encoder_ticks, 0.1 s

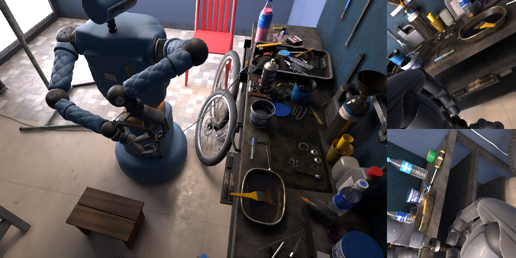R joints 82 -5 -90 71 -85 10 -93, 506 311 86, -42 91 3, 81 39 -44, 0, tips 17 36 108, 24 52 109, 6 45 63, -14 43 56. L joints 141 35 -127 104 106 -108 160, 509 306 147, 0 0 -100, 29 -96 0, 14, tips 17 -31 124, 25 -63 125, 6 -59 124, -13 -41 65. Torso joints 216. Camera 1057 563 876, -63 -13 -76, -20 98 0
2984,1986,1021,2852,1085,2158,988,0,17,36,108,24,52,109,6,45,63,-14,43,56,3654,2450,607,3226,3258,819,3874,14,17,-31,124,25,-63,125,6,-59,124,-13,-41,65,216

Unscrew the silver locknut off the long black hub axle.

2988,1985,1018,2853,1083,2156,994,0,22,51,102,23,33,90,6,45,63,-13,43,56,3687,2505,616,3347,3124,876,3677,24,17,-26,124,26,-68,125,6,-65,125,-13,-41,65,215
